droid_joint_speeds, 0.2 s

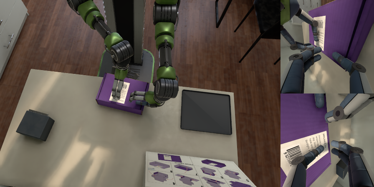R joints -43 8 85 -5 -89 50, 504 58 103, 72 -10 -69, 69 -8 72, 18, tips 0 -17 145, 12 18 146, -12 18 147. L joints 6 12 78 9 -92 -101, 525 148 105, -6 -76 -65, 6 65 -76, 27, tips 0 22 145, 12 -23 147, -12 -23 146. Torso joints 757. Base. Camera 879 194 1034, -39 -3 -92, -12 99 2

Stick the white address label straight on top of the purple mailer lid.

[-0.11, -0.05, 0.04, -0.02, -0.03, 0.20, 0.79, 0.000, -0.007, 0.000, 0.000, 0.000, 0.000, 0.000, 0.000, 0.000, 0.00, 0.00, 0.00, 0.00, 0.00, 0.00, 0.56, 0.000, 0.006, 0.000, 0.000, 0.000, 0.000, 0.000, 0.000, 0.000, 0.000, 0.000, 0.000, 0.00]
